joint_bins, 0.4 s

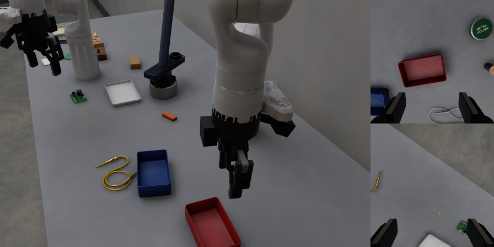R joints 35 16 -2 102 1 62 143, 374 -96 1036, 0 0 -100, 0 -100 0, 85. L joints -14 20 10 103 -4 58 -106, 440 476 1005, 0 0 -100, 75 66 0, 68. Camera 845 650 1430, -68 -45 -59, -55 84 -1

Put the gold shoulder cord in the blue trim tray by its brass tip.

117 121 130 138 127 125 141 255 144 120 99 156 140 107 191 182
